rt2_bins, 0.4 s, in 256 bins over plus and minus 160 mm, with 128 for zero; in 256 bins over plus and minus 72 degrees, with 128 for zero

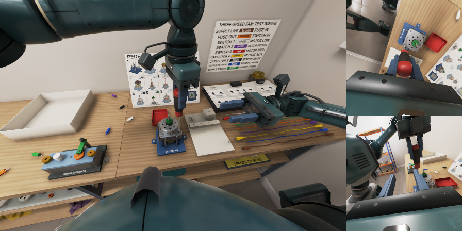R 325 -215 241, 0 100 0, 100 0 0, 48. L 381 -78 255, -1 -1 -100, 98 18 -1, 29. Base. Head -10 45. Camera 109 -13 472, 70 -12 -71, -17 -99 0

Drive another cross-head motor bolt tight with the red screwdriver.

0 128 128 128 128 128 128 143 130 129 128 128 127 41 255 128 128 128 128 128
